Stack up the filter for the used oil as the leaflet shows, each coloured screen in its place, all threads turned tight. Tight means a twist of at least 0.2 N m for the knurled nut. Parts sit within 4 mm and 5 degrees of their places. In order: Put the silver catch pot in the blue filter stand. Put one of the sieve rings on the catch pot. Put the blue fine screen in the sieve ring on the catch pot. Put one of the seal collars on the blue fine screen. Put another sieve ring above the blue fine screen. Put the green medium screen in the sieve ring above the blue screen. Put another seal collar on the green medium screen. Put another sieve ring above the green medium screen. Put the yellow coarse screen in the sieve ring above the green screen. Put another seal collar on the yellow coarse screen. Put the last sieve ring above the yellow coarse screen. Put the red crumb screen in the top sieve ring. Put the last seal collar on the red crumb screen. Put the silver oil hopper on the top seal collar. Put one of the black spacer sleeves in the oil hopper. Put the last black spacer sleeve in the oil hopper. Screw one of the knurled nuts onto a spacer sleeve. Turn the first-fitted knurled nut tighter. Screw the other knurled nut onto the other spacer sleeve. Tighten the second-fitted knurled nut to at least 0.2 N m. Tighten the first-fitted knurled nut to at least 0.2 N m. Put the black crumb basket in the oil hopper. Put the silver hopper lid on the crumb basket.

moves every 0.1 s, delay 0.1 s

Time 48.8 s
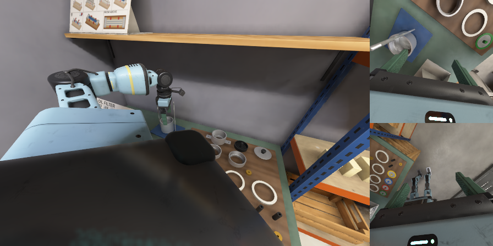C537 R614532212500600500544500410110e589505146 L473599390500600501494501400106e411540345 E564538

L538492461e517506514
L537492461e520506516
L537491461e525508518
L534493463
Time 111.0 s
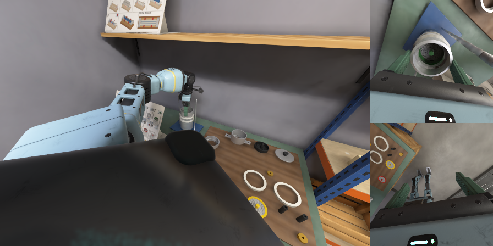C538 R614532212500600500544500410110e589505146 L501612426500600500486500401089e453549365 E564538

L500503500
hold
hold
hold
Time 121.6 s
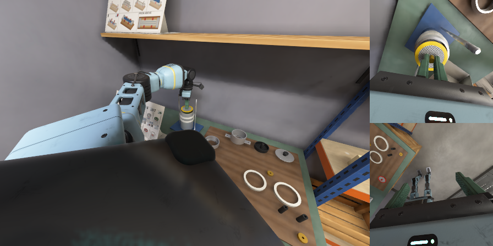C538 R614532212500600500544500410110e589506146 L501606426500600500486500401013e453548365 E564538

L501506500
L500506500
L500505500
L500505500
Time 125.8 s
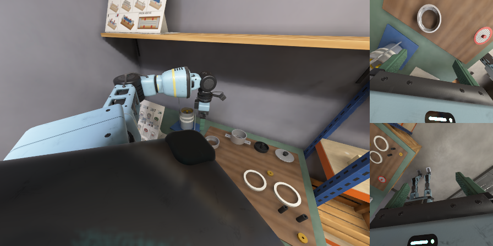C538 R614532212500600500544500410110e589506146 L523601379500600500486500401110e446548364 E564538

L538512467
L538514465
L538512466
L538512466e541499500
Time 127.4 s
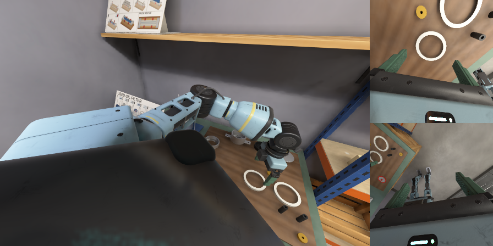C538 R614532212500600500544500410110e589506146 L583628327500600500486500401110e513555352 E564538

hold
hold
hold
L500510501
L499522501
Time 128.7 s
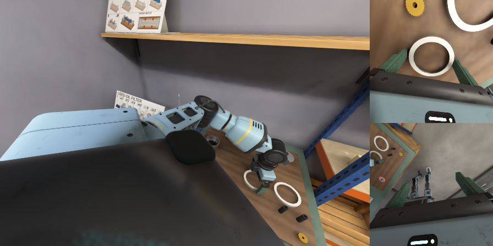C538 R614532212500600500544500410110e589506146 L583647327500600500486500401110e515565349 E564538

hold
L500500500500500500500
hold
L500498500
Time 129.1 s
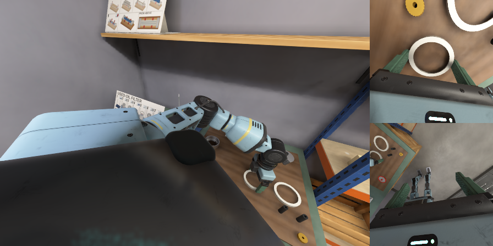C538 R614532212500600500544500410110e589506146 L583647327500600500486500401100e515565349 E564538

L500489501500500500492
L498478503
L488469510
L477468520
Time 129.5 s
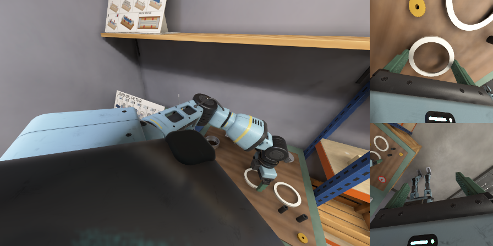C538 R614532212500600500544500410110e589506146 L583642328500600500486500401099e514562351 E564538

L469474528
L463481533e460485521
L462485534
L462485534
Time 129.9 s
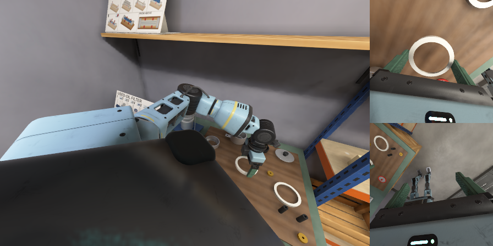C538 R614532212500600500544500410110e589506146 L570631339500600500486500401099e499555360 E564538

L462485534
L461485534
L462486534
L462485535
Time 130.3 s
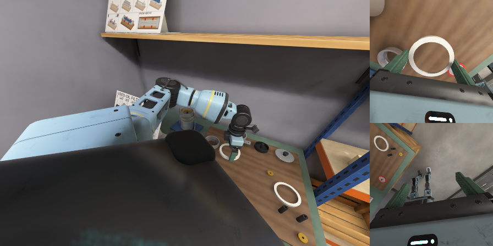C538 R614532212500600500544500410110e589506146 L553624354500600500486500401099e478552366 E564538

L462485535
L461485534
L463485534
L462485535501500500500
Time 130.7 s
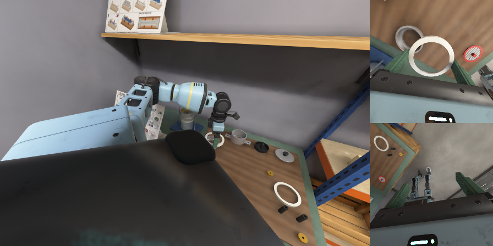C538 R614532212500600500544500410110e589506146 L537618367500600499486499401099e459550366 E564538

L462485535
L462485535
L462485534
L462485535
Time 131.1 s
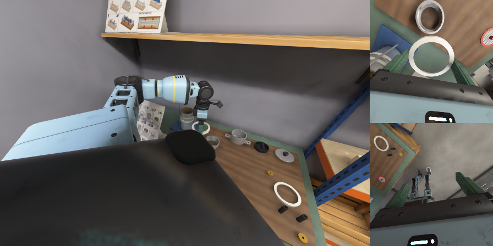C538 R614532212500600500544500410110e589506146 L518611384501600500486500401099e444550363 E564538

L463486535
L465487533
L473490527
L482493520
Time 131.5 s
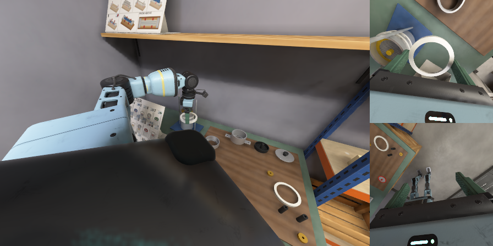C538 R614532212500600500544500410110e589506146 L501604399501600499486499401099e435549360 E564538

L489495516501501501500
L492496517
L500497528
L508499539
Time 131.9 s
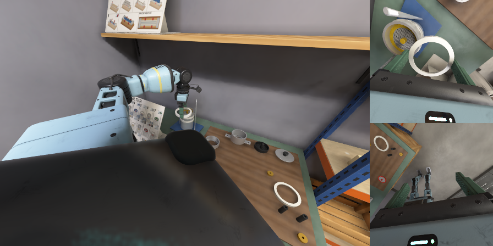C538 R614532212500600500544500410110e589506146 L495602408500600500485500401099e434549360 E564538

L514504541e540496513
L517509536e541495510
L512510522
L504513508
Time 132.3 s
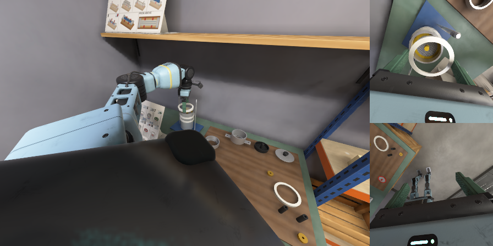C538 R614532212500600500544500410110e589506145 L500603424500600499485499401099e450548365 E564538

L500509502
hold
hold
hold
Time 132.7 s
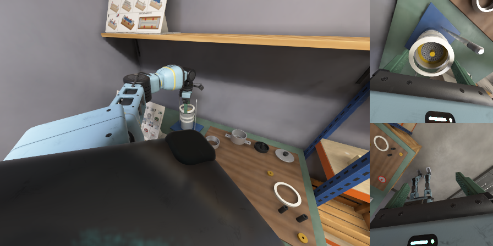C538 R614532212500600500544500410110e589506146 L501607426500600500485500401099e453548366 E564538

L501501500
L501503499
L501505499
L500506499
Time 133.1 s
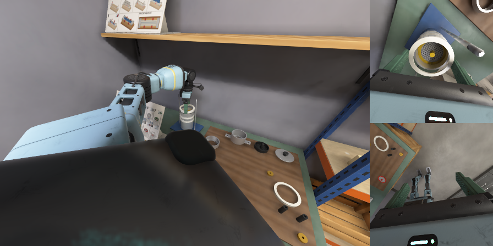C538 R614532212500600500544500410110e589506146 L501608426500600500485500401099e453549366 E564538

L500506499
L500505500
L500505500
L500504500
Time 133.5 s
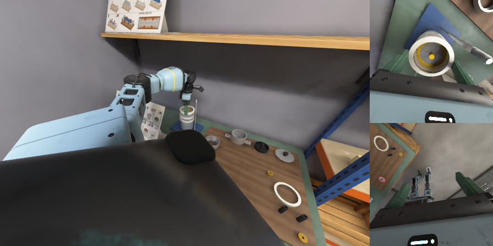C538 R614532212500600500544500410110e589506146 L501610426500600500485500401099e453549366 E564538

L500503500
L500503500
hold
hold
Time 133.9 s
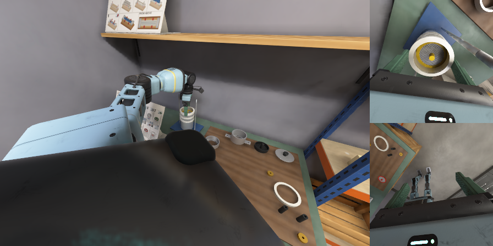C538 R614532212500600500544500410110e589506146 L501612426500600500485500401099e454550366 E564538

hold
L500501500500500500511
hold
hold
hold
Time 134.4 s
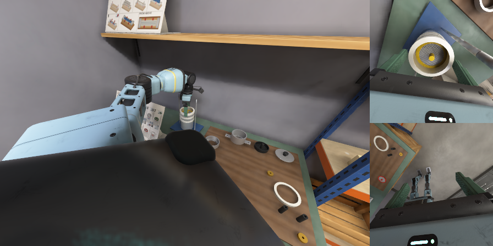C538 R614532212500600500544500410110e589506146 L501612426500600499485499401110e454550366 E564538

L500494500
L499484498
L496477492
L491477481
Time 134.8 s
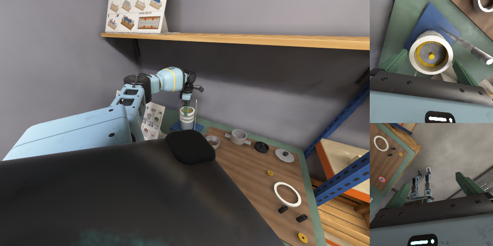C538 R614532212500600500544500410110e589506146 L501609425500600500485500401110e453549365 E564538

L489482478
L491491484
L495498484
L495500478
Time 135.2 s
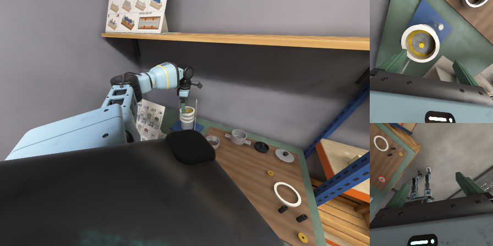C537 R614532212500600500544500410110e589506146 L498601418500600500485500401110e443548363 E564538

L502499469500500500496
L515496462
L528495461
L538497465499500500500
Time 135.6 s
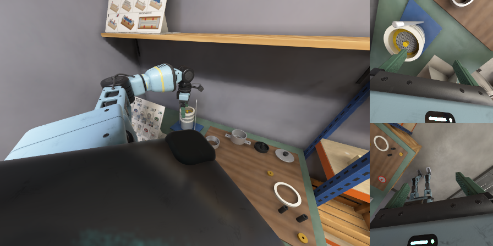C538 R614532212500600500544500410110e589506146 L499600405500600501485501401110e436549361 E564538

L544501470
L546506474
L546513480e536496509
L546519485e540496508
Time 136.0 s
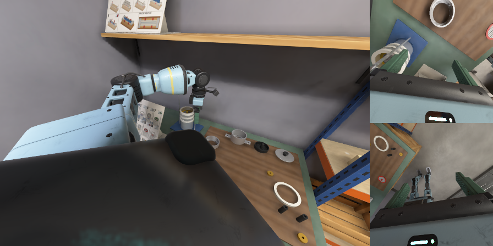C538 R614532212500600500544500410110e589506146 L517601391500600500485500401106e446548364 E564538

L544525490
L537534492
L527540495
L515543497
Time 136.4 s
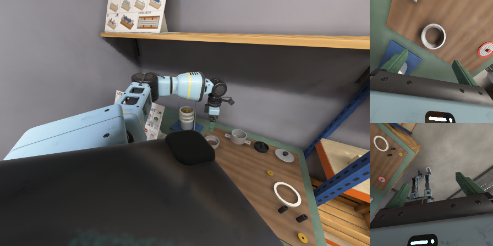C538 R614532212500600500544500410110e589505146 L536612386500600500485500401106e462548366 E564538

L506536499
L501524500
L499513500
L499505500
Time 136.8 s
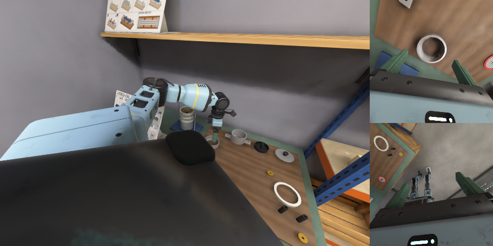C538 R614532212500600500544500410110e589505145 L540627385500600500485500401106e468553366 E564538

hold
hold
L500508500499500500500
L499518500
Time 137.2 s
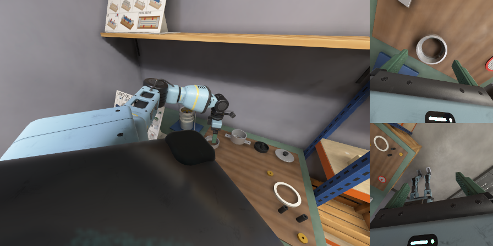C538 R614532212500600500544500410110e589505146 L540628385500600500485500401106e468553366 E564538

L499526499
L499529500e507506499
L499523500
L500514500
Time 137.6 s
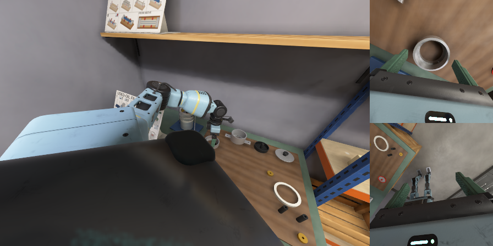C538 R614532212500600500544500410110e589505146 L540639385500600499485499401106e471556366 E564538

L500507499
hold
hold
L500500500500500500476
L500500500
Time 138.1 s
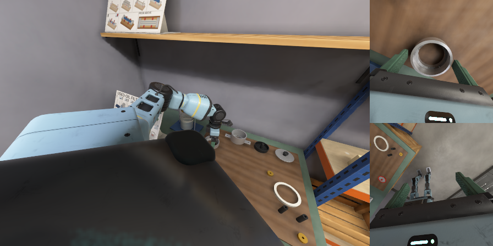C538 R614532212500600500544500410110e589505146 L540643385500600500485500401106e472557366 E564538

hold
hold
L500498500
L500489500
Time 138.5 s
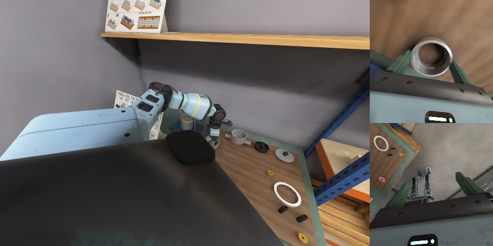C538 R614532212500600500544500410110e589505146 L540643385500600500485500401090e472557366 E564538

L499478501500500499492
L491466503
L481459506
L472459509
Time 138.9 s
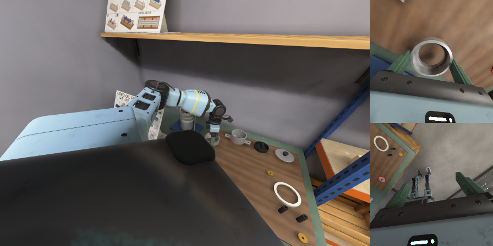C538 R614532212500600500544500410110e589505146 L538634386501600500485500401090e467555366 E564538

L466464511500499501500
L464465512
L463465512
L462467512
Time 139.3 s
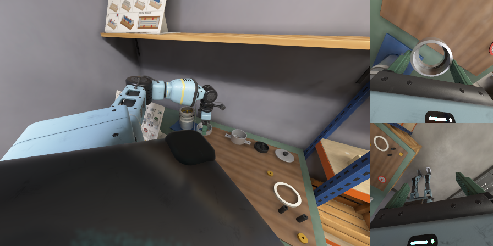C538 R614532212500600500544500410110e589505145 L524617390500600500486500401089e452550365 E564538

L462469513
L466475513
L471483513
L480490510
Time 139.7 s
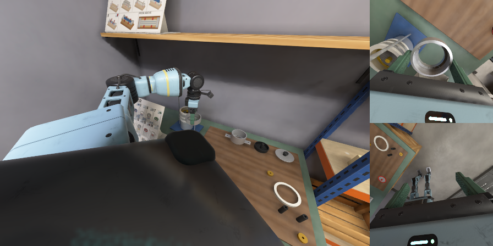C538 R614532212500600500544500410110e589505146 L508604395501600499486500401089e439549362 E564538

L488494508
L488494514
L485493525
L492495538
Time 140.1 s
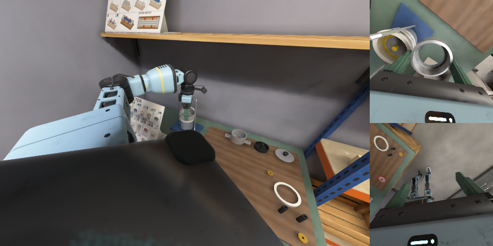C538 R614532212500600500544500410110e589505146 L501600399500600499486499401089e435549360 E564538

L502498547
L508500547
L509501541e538495509
L506505527502500500500e527495506
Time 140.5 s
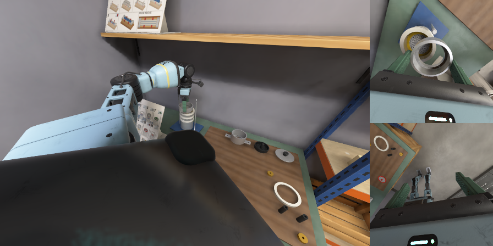C538 R614532212500600500544500410110e589505145 L499599419500600498486498401089e446548364 E564538

L503508513
L500507504
L500502501
hold
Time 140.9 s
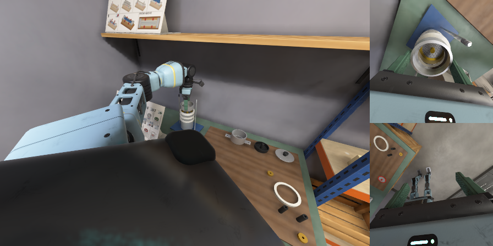C538 R614532212500600500544500410110e589506146 L501602426500600500486500401089e454548366 E564538

hold
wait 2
L500501499
L500503499
L500504499
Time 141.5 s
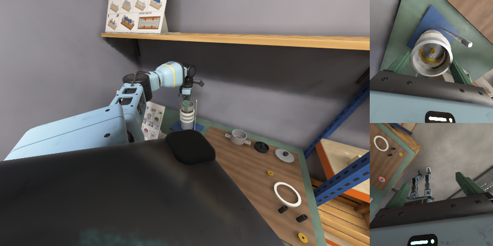C538 R614532212500600500544500410110e589506146 L501602426500600500486500401089e453548366 E564538

L500505499
L500505500
L500505500
L500505500
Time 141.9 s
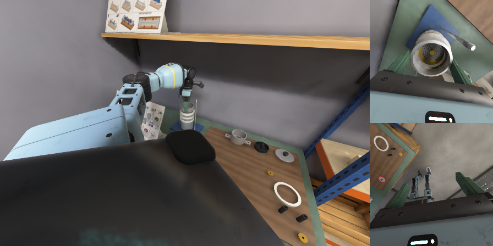C538 R614532212500600500544500410110e589506146 L501604426500600500486500401089e453548366 E564538

L500504500
L500503500
L500503500
hold
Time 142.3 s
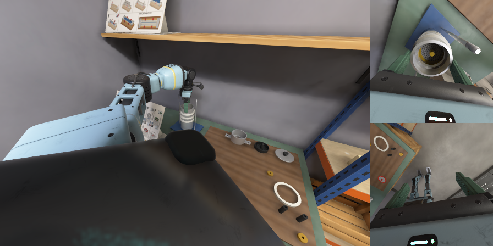C538 R614532212500600500544500410110e589506146 L501606426500600500486500401089e453549366 E564538

hold
L500501500500500500517
hold
hold
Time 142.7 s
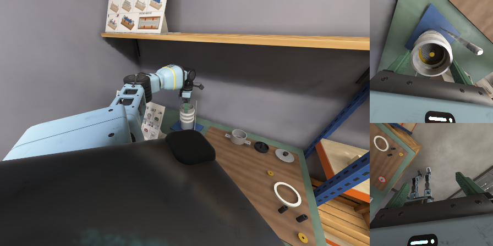C538 R614532212500600500544500410110e589506146 L501607426500600499486499401096e454549366 E564538

hold
L500498500
L500488500
L500478498
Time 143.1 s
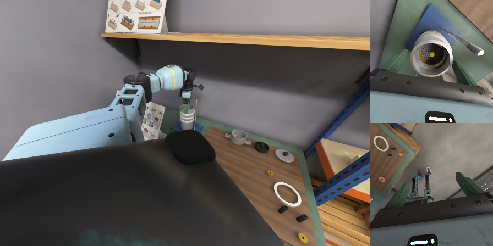C538 R614532212500600500544500410110e589506146 L501607426500600499486499401106e453549366 E564538

L499472487
L497472474
L495481461
L495493454500500500460
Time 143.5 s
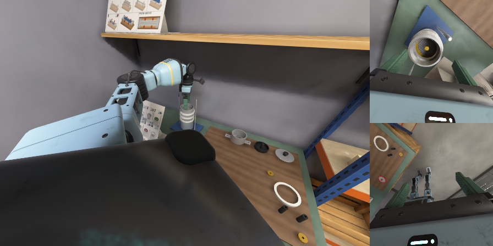C538 R614532212500600500544500410110e589506146 L500596420500600500486500401106e448547364 E564538

L497498460500500500460
L500499470499500500460
L503499479499500500460
L505500482499500500460
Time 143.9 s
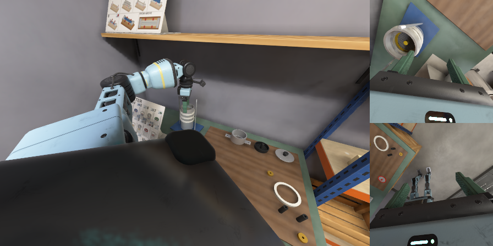C537 R614532212500600500544500410110e589506146 L500593404500600501486501401072e436548361 E564538

L509506474499500500472
L513513462
L516516456
L518517453
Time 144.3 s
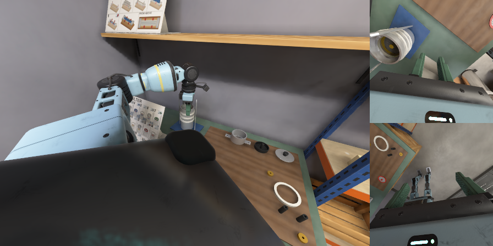C538 R614532212500600500544500410110e589506146 L503596392500600500486500401030e434549360 E564538

L518517452499500500500
L518517452
L518517453
L517518453
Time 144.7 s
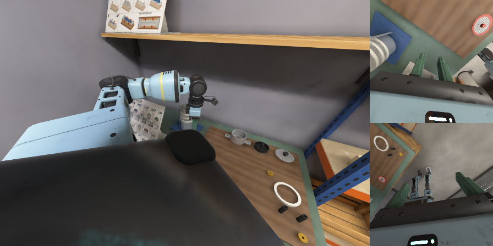C538 R614532212500600500544500410110e589506146 L512603371500600500486500401030e435549361 E564538

L517517453
L518517453499500500500e526500508
L518517453e531499508
L518516454e534499508
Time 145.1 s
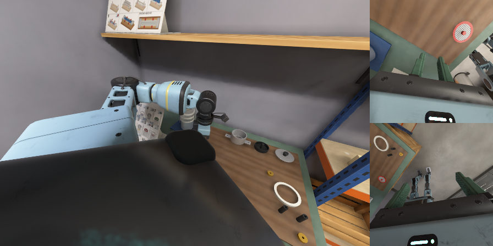C538 R614532212500600500544500410110e589506146 L520612350500600500486500401030e445550364 E564538

L517517454
L516518455
L513523463
L510528473499500500500
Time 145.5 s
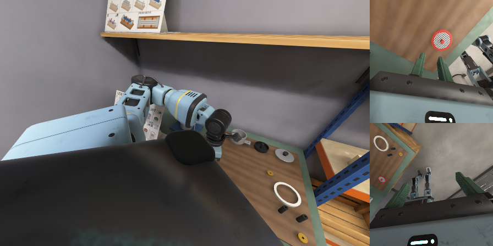C538 R614532212500600500544500410110e589505146 L527619330500600500486500401030e461550366 E564538

L506525485
L502517496
L500509500
hold
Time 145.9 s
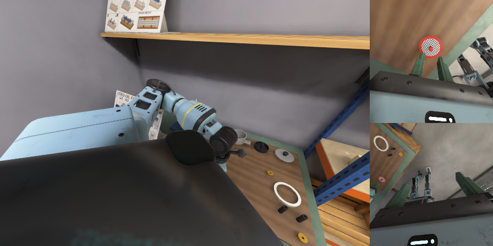C538 R614532212500600500544500410110e589505146 L531629322500600500486500401030e470555366 E564538

hold
hold
L500509500
L500520501
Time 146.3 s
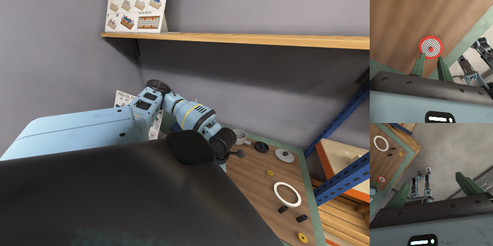C538 R614532212500600500544500410110e589505146 L531630323500600500486500401030e470555366 E564538

L499529501e505508499
L500532501e507509498
L500526500e506509498
L500517500e503507499
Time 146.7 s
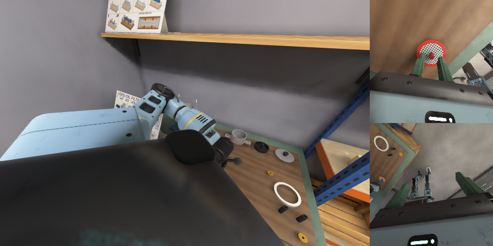C538 R614532212500600500544500410110e589506146 L531643323500600500486500401030e473559366 E564538

L500507500e501503500
hold
L500500500
L500500500500500500477
